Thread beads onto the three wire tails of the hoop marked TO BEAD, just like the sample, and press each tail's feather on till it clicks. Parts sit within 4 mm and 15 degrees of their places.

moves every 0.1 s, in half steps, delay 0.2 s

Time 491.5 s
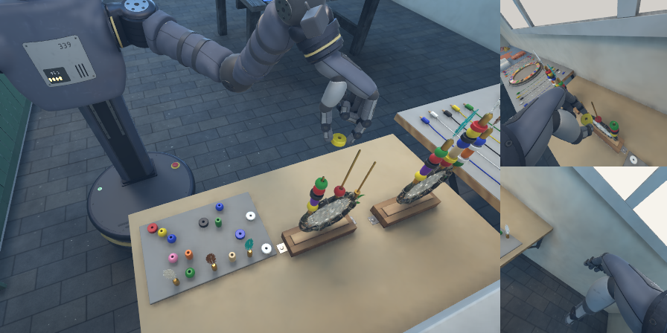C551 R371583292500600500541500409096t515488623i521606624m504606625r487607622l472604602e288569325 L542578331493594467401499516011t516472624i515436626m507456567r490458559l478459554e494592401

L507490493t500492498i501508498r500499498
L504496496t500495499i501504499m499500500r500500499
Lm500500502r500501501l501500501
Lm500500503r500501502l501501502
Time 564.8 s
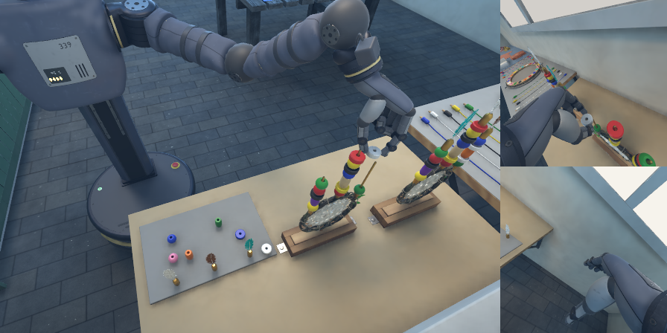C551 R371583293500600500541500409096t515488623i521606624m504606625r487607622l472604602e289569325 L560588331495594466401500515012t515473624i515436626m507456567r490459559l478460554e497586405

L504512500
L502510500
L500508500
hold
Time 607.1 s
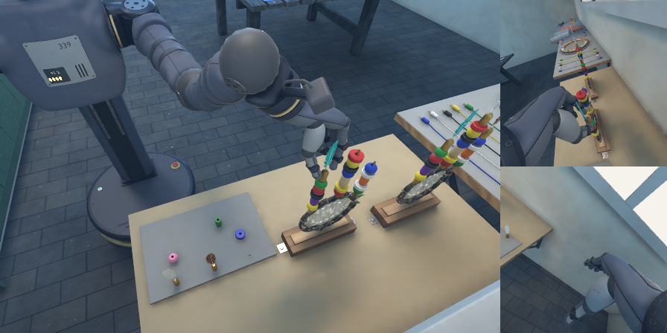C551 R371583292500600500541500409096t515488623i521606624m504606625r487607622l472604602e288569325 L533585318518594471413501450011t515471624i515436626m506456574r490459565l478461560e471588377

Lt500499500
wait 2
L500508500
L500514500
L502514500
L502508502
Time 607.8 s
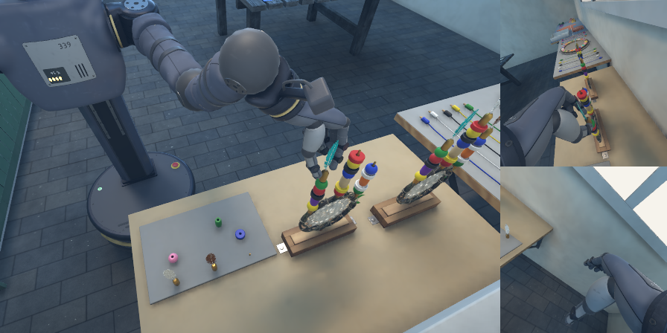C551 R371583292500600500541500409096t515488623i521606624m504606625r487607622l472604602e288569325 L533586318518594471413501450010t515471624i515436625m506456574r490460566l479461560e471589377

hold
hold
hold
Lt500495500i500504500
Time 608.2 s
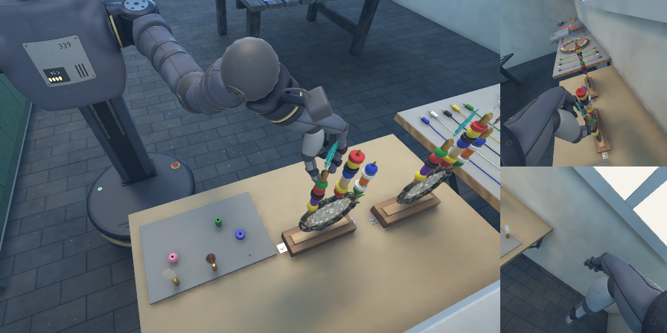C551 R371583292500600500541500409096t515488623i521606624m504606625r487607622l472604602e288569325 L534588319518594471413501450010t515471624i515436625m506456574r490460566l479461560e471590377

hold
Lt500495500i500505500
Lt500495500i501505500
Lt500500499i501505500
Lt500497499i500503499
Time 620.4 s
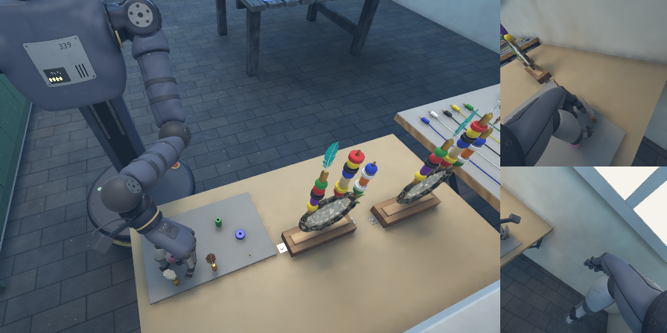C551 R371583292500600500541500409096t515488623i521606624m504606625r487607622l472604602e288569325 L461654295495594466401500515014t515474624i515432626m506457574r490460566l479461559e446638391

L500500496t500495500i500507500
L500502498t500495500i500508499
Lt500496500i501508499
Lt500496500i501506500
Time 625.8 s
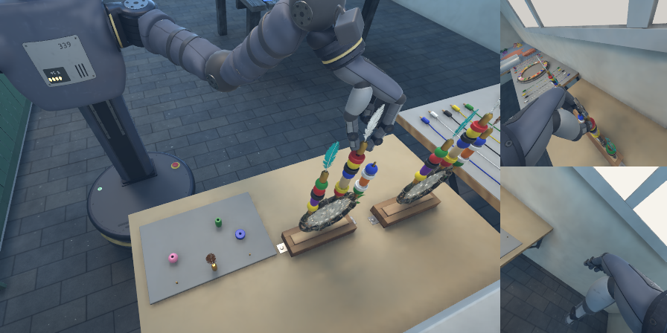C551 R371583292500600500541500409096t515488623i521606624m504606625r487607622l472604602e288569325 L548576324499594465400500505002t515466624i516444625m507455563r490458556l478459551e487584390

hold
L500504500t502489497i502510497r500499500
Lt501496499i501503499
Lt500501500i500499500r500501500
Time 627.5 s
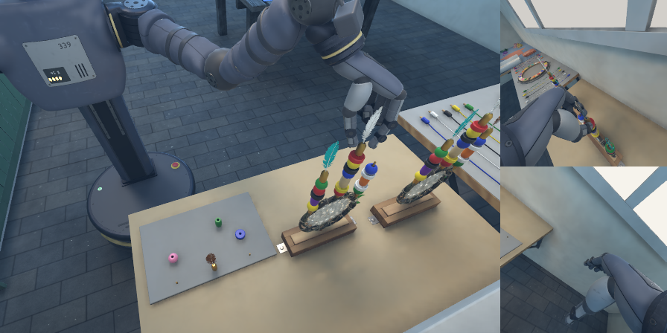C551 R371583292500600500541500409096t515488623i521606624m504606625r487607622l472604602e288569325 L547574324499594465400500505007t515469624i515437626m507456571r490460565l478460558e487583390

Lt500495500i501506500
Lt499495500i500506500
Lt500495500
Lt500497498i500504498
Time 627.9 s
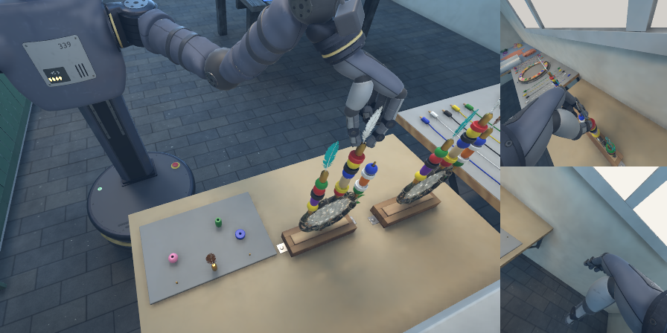C551 R371583292500600500541500409096t515488623i521606624m504606625r487607622l472604602e288569325 L547574324499594465400500505001t515465625i516442626m506456574r490460566l479461560e487583390

Lt501493497i501508496m501500497r500500498l500499498
Lr500500497l501500497
Lt501492498i501507498m500500497r500500497l501500497
Lm500500497r500500497l500500498
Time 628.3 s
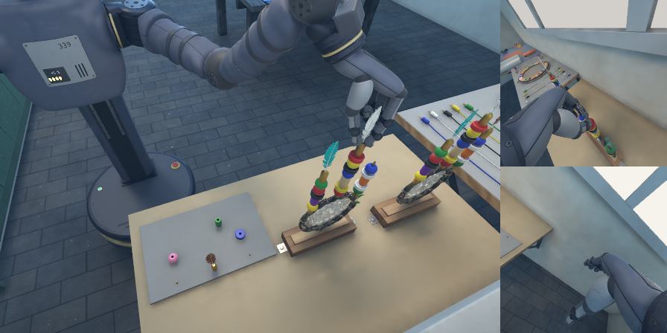C551 R371583292500600500541500409096t515488623i521606624m504606625r487607622l472604602e288569325 L547574324499594465400500505000t515463624i516445625m506456574r490460566l479461559e487583390

Lm500500497r500500497l500500498
Lm500500497r500500497l500499498
hold
L500502500m500500497r500499498l500499498
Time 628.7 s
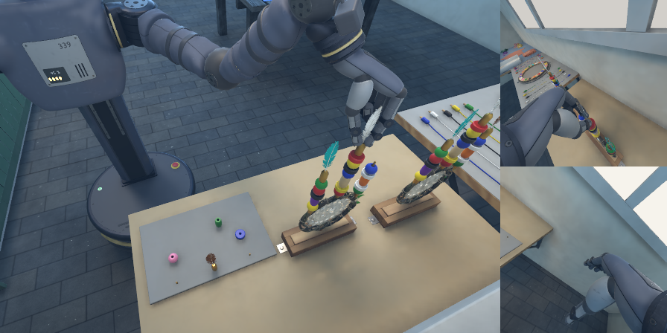C551 R371583292500600500541500409096t515488623i521606624m504606625r487607622l472604602e288569325 L547574324499594465400500505000t515462624i516445625m506456569r490460562l479461556e487583390

L500506500
L500510500
L500514498500500500500
L502520496
L502522496
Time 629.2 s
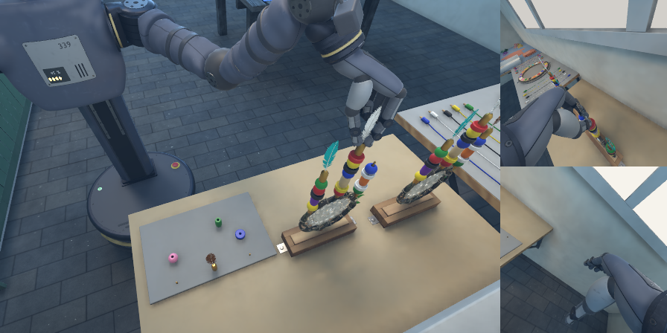C551 R371583293500600500541500409096t515488623i521606624m504606625r487607622l472604602e288569325 L547574324499594465400501505000t515462624i516445625m506456566r490459559l479459553e487583390

L502524496
L500524496
hold
hold
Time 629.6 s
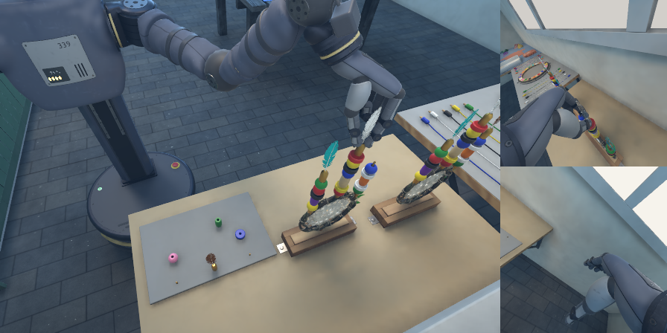C551 R371583293500600500541500409096t515488623i521606624m504606625r487607622l472604602e288569325 L547574324500593464400502505000t516462624i516445625m506456566r490459559l479459553e487584391

hold
L502516496
L502508496t499494498r500499499
L502504496
L500500498
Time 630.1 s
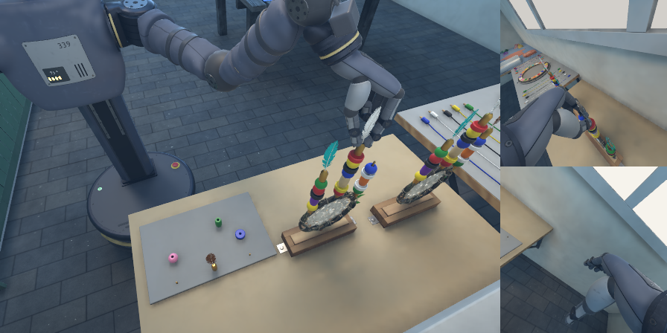C551 R371583293500600500541500409096t515488623i521606624m504606625r487607622l472604602e288569325 L547574324500593464400502505000t516462624i516445626m506456566r490459559l479459553e487584391

L500498500
L500498500t500495498i501505498
L500498500t500498500i500502500
Lt501501500i500499500
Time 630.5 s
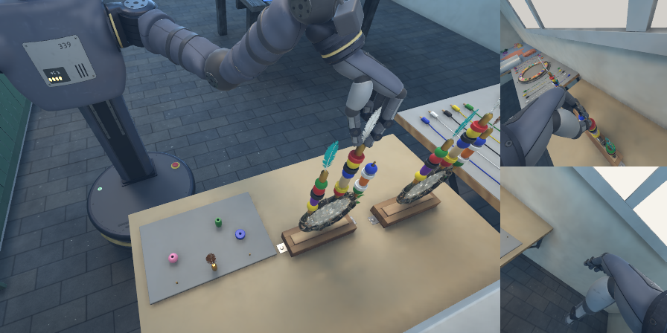C551 R371583292500600500541500409096t515488623i521606624m504606625r487607622l472604602e288569325 L547574324499594465400501505000t515462624i516445625m506456566r490458558l478459553e487583390

Lt501502500i500498500
Lt501504500i500496500
Lt500505500i499495500
Lt500510500i499489500m500500502r500500502l500500502
Lr500500504l500500503
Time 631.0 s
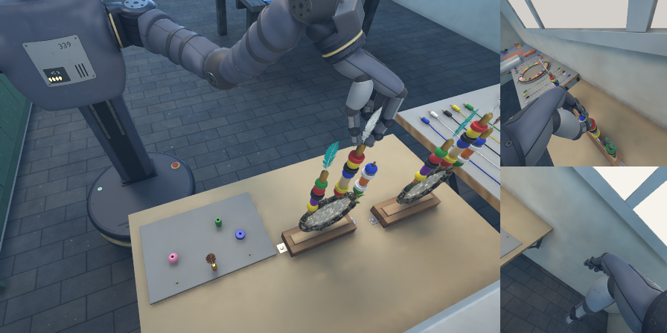C551 R371583292500600500541500409096t515488623i521606624m504606625r487607622l472604602e288569325 L547574324499594465400501505000t516465624i516443626m506456566r490458558l478459553e487583390

Lm500502505r500501504l500501503
Lr500500503l500500503
Lm500501504l500500502
Lr500500502l500500502
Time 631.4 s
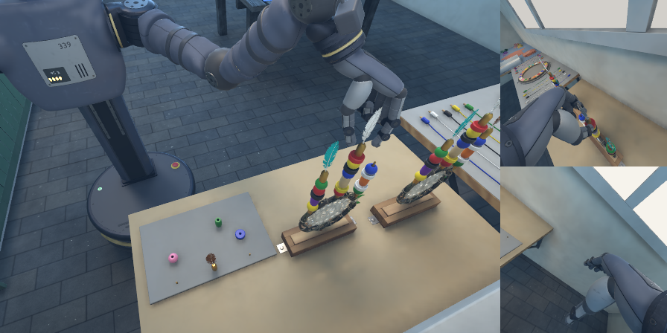C551 R371583292500600500541500409096t515488623i521606624m504606625r487607622l472604602e288569325 L547574324499594465400501505014t515474624i515432626m507457568r490458562l478460556e487583390

Lm500499502
hold
Lm500499502r500501501l501500501
hold
L500498502r500501501l501501501
L499496514
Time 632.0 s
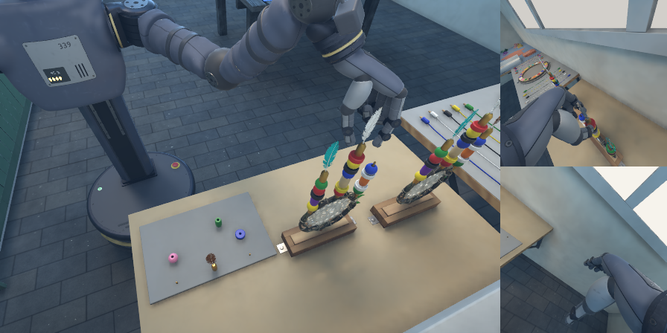C551 R371583292500600500541500409096t515488623i521606624m504606625r487607622l472604602e288569325 L547574324499594465400501505015t515475624i515432626m507457574r490459565l479460559e487583390

L500496530
L496496548
L489500561e521540534
L473522566498502494500
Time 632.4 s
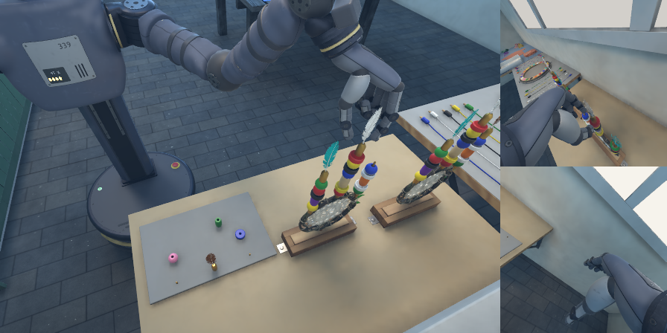C551 R371583292500600500541500409096t515488623i521606624m504606625r487607622l472604602e288569325 L547573328499594465400501505016t515475624i515432626m507457574r490460566l479461560e488584391

L455548557499504488500
L445576530499506484500
L440592501500508480500
L437598483500508478500
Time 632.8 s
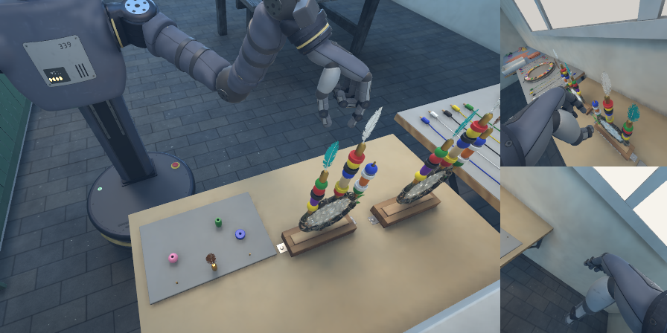C551 R371583293500600500541500409096t515488623i521606624m504606625r487607622l472604602e288569325 L541579341505593464400507506016t515475624i515432626m507457574r490460566l479461560e491599400

L438598475500506480500
L440596475500506480500
L444594475500506480500e466574543
L455576480499506484500
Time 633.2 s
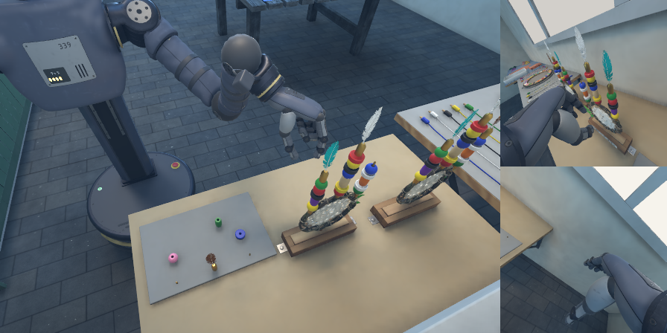C551 R371583292500600500541500409096t515488623i521606624m504606625r487607622l472604602e288569325 L528600337518591463403523511016t515475624i515432626m507457574r490460566l479461560e485622408

L469552485499504488500
L483526491
L494510496
hold
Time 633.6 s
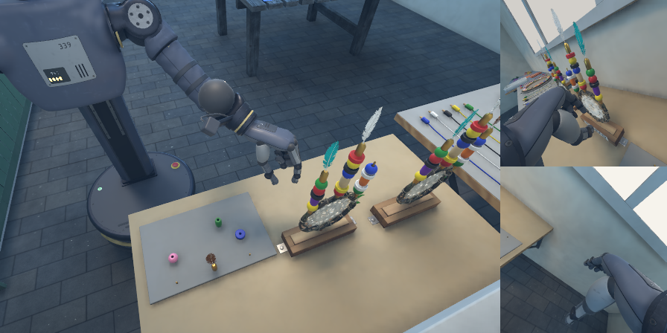C551 R371583292500600500541500409096t515488623i521606624m504606625r487607622l472604602e288569325 L520614333527588461407534514016t515475624i515432626m507457574r490460566l479461560e479634415

hold
L500500500
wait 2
L483512489500502504500t500498500i500504499
L464524477501502508500t500493499i501508498m500500498r500500498l500500498
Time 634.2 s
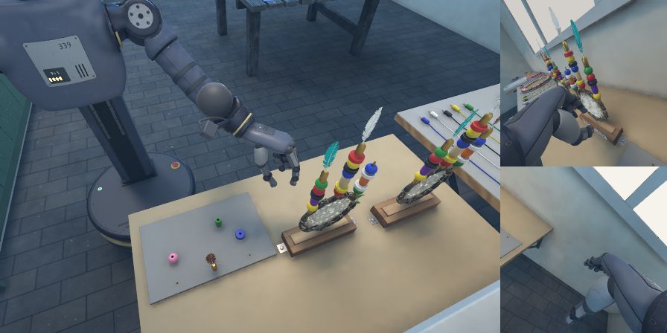C551 R371583292500600500541500409096t515488623i521606624m504606625r487607622l472604602e289569325 L520615333526588461407534514016t515475624i515432626m507457574r490460566l479461560e479635415

L447536464503500514500t500498500i500503500m499500500r499500500l499500500
L437542455503498518500t499502501i499497501r500500501l500500501
L432548452503500518500m500500501l500500501
L431550454503500518500t500502500r500500501e461508467
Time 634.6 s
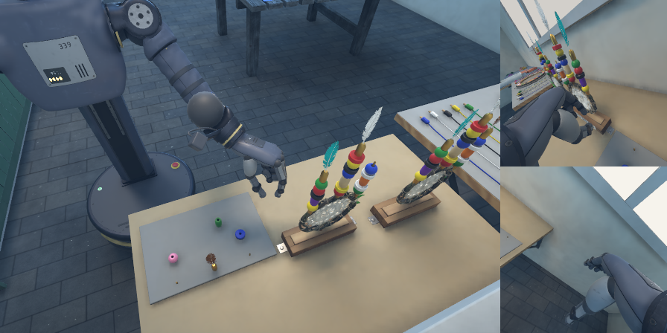C551 R371583292500600500541500409096t515488623i521606624m504606625r487607622l472604602e289569325 L511621327519591462405526515009t515471624i516436625m506457573r490460565l478461559e475636412

L431550454505500518500e462506469
L433550454505500518500
L435554455502500520500e470502475
L439556457503500518500e493494485
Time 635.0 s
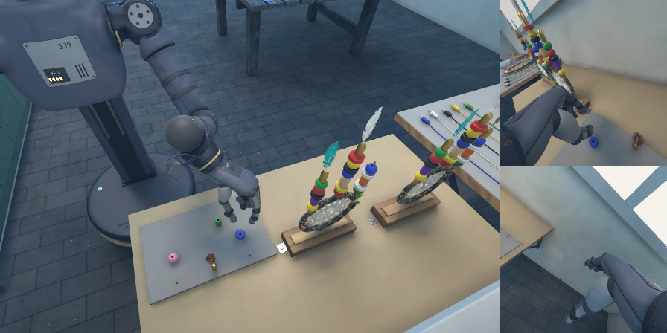C551 R371583292500600500541500409096t515488623i521606624m504606625r487607622l472604602e288569325 L496632317507593465402513515014t515474624i515433626m506457574r490460566l478461560e466638404

L454550468501500514500e506492496
L472542480501500508500e500498500
L485526491
L494510498500502502500
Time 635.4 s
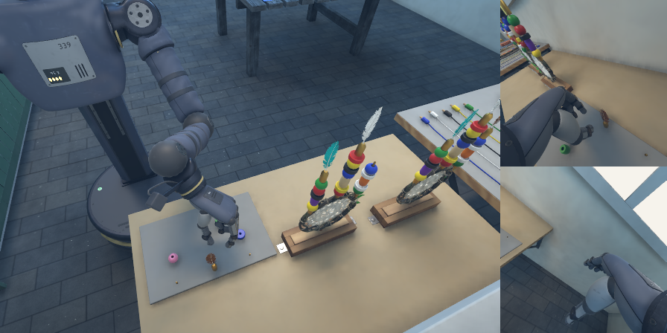C551 R371583292500600500541500409096t515488623i521606624m504606625r487607622l472604602e288569325 L484643309496594466401501515014t515474624i515433626m506457574r490460566l478461560e463638400

L500502500
hold
hold
hold
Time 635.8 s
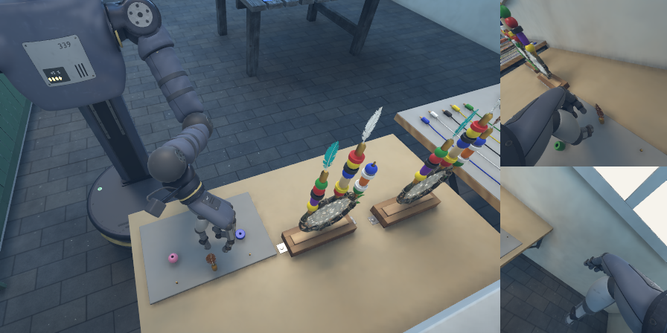C551 R371583292500600500541500409096t515488623i521606624m504606625r487607622l472604602e288569325 L483645308495594466401500516014t515474624i515433626m506457574r490460566l478461560e462638400

hold
L497524488e502500500
L496548476e508496501
L496548472e504494494
L496530472e495494488
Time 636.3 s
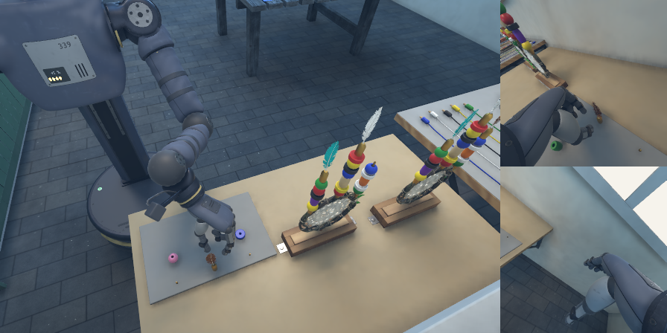C551 R371583293500600500541500409096t515488623i521606624m504606625r487607622l472604602e288569325 L482649307495594466401500516014t515474624i515433626m506457574r490460566l478461560e462638400

L496512480e493494487
L497502488t500496500i500505500
L498502496t500495500i501506500
Li501506500
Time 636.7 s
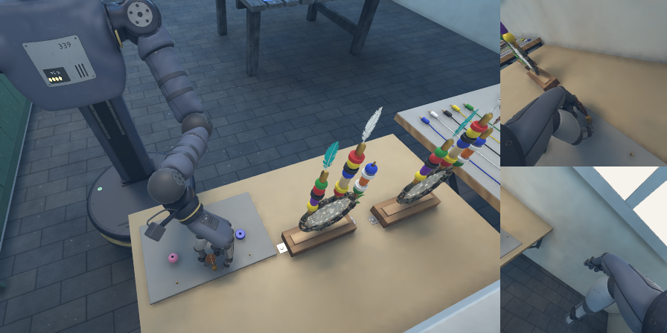C551 R371583292500600500541500409096t515488623i521606624m504606625r487607622l472604602e288569325 L482654301495594466401500516014t515474624i515433626m506457574r490460566l478461560e462637398

Lt500496500i501506500
Lt500497500i500506500
Lt500496500i501506500
Lt499500500i500503499
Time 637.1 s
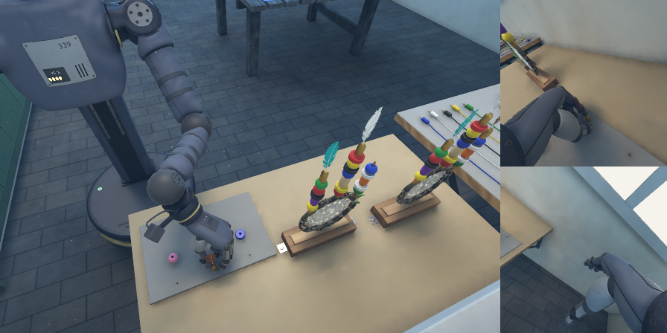C551 R371583292500600500541500409096t515488623i521606624m504606625r487607622l472604602e288569325 L482655301495594466401500516004t515468624i516441626m506457574r490460566l478461560e462636398

L500496500t500495498i501507497r500500499
L500490500t501489496i502512495m500500497r500500497l501500497
L500484500t502485495i503514495
L500478500i502513495m500500497r500500497
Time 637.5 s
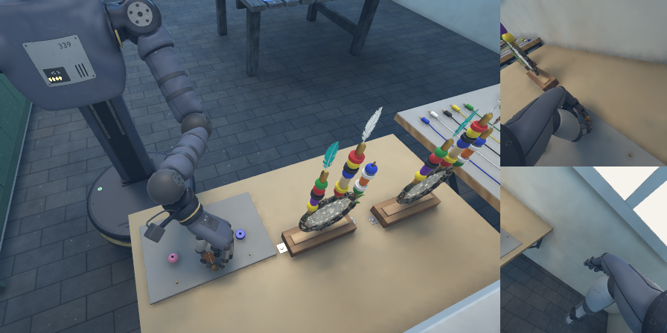C551 R371583292500600500541500409096t515488623i521606624m504606625r487607622l472604602e288569325 L482654301495594466401500516002t515467624i516444625m506457574r490460566l479461560e462636398

L502476504m500500497r500500497l501500497
L505472510m500500497r500500497
L514456521m500500497r500500497l500499498
L525438532500498500500m500500497r500499497l500500498
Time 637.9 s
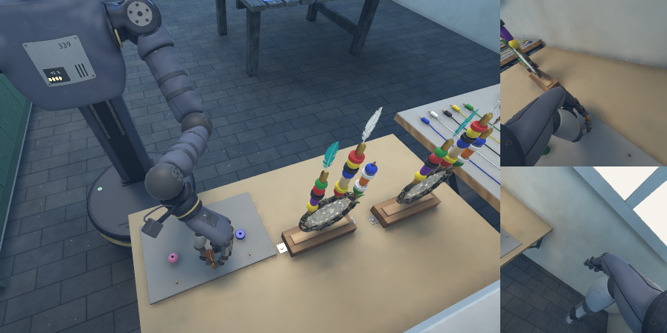C551 R371583292500600500541500409096t515488623i521606624m504606625r487607622l472604602e288569325 L482650302495594466401500516001t515466624i516444625m506456570r490460561l479461555e462635397

L539428539
L553428544500498500500m500500497r500499498l500499498
L563430545500498500500e547474514
L569432546500496500500e549470516
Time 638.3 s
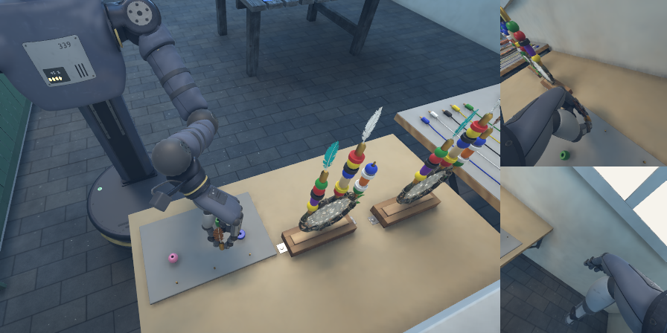C551 R371583292500600500541500409096t515488623i521606624m504606625r487607622l472604602e288569325 L487639307495594466401500515001t515466624i516444625m507456567r490460559l479461553e467633399

L575436544m500499498r499499499l500499499
L577440542500498500500
L579446545502498500500
L581446543502496500500r500499499l500499499
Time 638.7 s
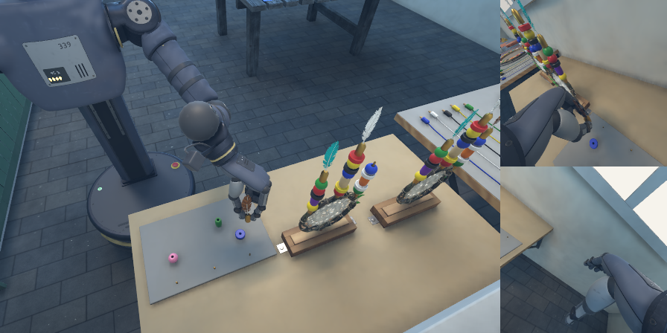C551 R371583292500600500541500409096t515488623i521606624m504606625r487607622l472604602e288569325 L504623318496594466401500513002t515466624i516444625m507455564r490459557l478459552e476628402

L583448543500496500500
L583448541
L583450539500498500500
L583448537500496500500e537452515
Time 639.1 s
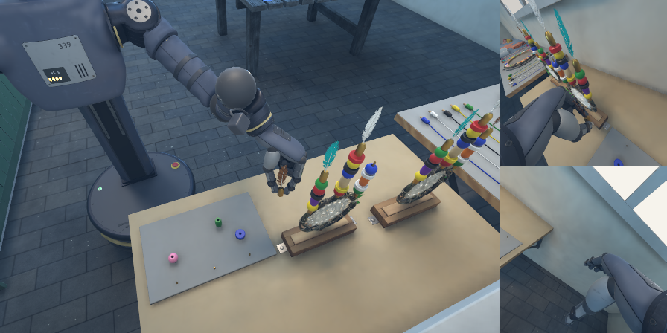C551 R371583292500600500541500409096t515488623i521606624m504606625r487607622l472604602e288569325 L521611327496594466401500511002t515466624i516444625m507455563r490458556l478458551e485621405

L586448533
L586446529500496498500
L587444521
L583444511500496500500
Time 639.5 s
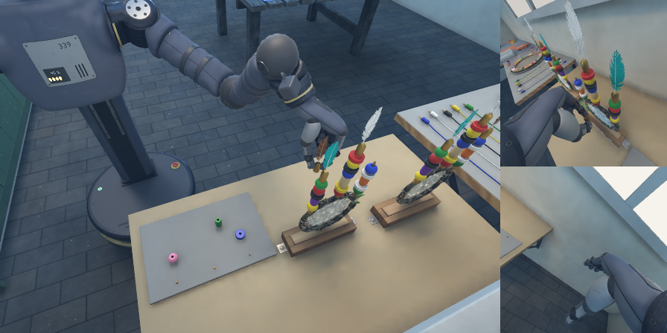C551 R371583292500600500541500409096t515488623i521606624m504606625r487607622l472604602e288569325 L539600335497594466400500509002t515466624i516444625m507455563r490458556l478458551e492611408

L571450496
L555458484
L534472479
L516484481
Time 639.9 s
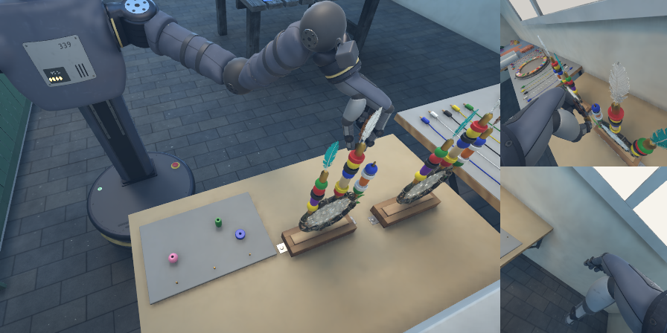C551 R371583292500600500541500409096t515488623i521606624m504606625r487607622l472604602e288569325 L556589336497594466400499507002t515466624i516444625m507455563r490458556l478458551e496597406

L507494487
hold
L500500498498500498500
hold
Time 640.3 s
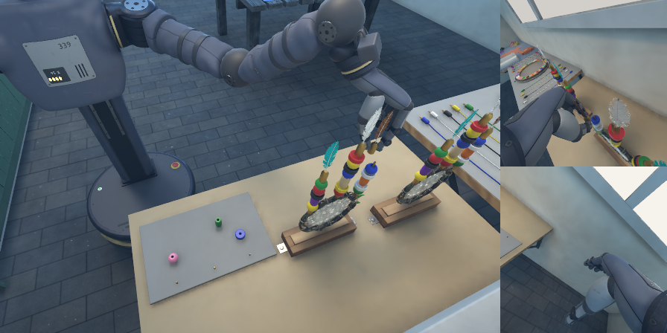C551 R371583292500600500541500409096t515488623i521606624m504606625r487607622l472604602e288569325 L559586333497594466400499507002t515466624i516444625m507455563r490458556l478458551e495589402

hold
hold
hold
L505502488494500500500
L510506479488500499500
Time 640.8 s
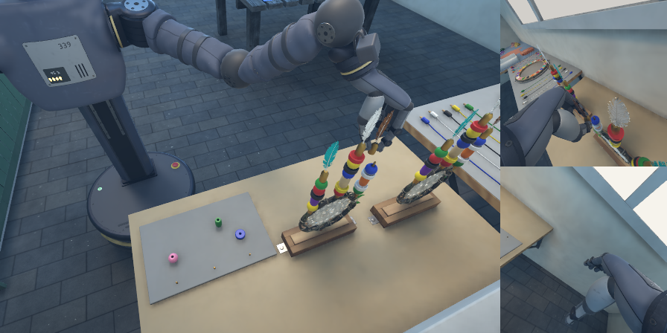C551 R371583292500600500541500409096t515488623i521606624m504606625r487607622l472604602e288569325 L559586333498594466400500507002t515466624i516444625m507455563r490458556l478458551e495589402

L510508481
L507510489
L504510496
L502512500
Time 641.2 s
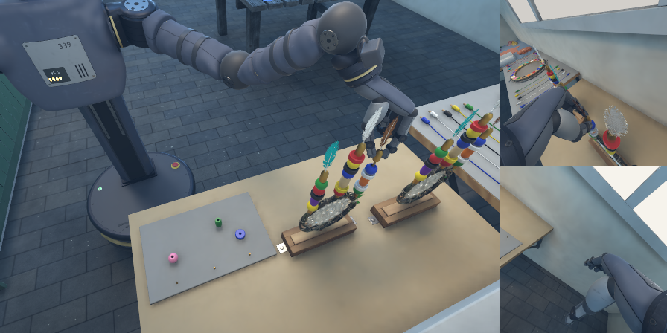C551 R371583292500600500541500409096t515488623i521606624m504606625r487607622l472604602e288569325 L561587330498592461400501507002t515466624i516444625m507455563r490458556l478458551e494589401

L502510500
L500508500
L500508500
hold
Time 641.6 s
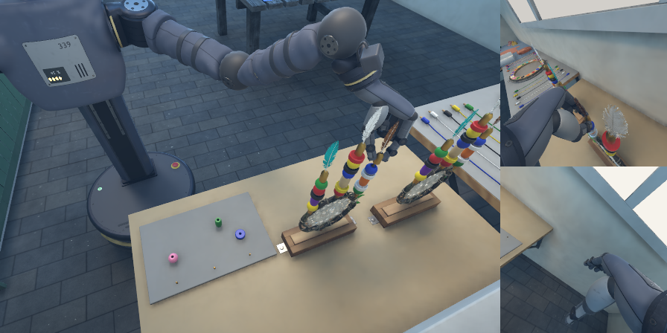C551 R371583293500600500541500409096t515488623i521606624m504606625r487607622l472604602e288569325 L562589329499592460400501507002t516466624i516444625m507455563r490458556l478458551e494590401

hold
L500502500
L500494500
L500486498
